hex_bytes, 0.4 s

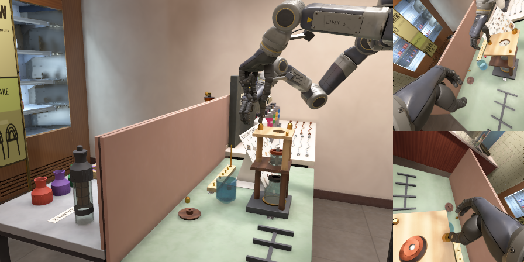R 222 204 1164, -1 100 0, -86 -1 -51, 51, tips 14 13 125, 24 80 125, 6 80 126, -10 40 66, -22 39 60. L 177 85 882, 0 100 0, 49 1 -87, 34, tips 15 -22 124, 24 -71 125, 6 -72 125, -10 -40 66, -21 -39 59. Base. Camera 559, 0 21 98, 100 -1 0

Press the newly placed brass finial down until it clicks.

8067FA88B80080080078A8008008008008008008008008008008008008008008008068057FC800800800A3A800800800800800800800800800800800800800800800800800800
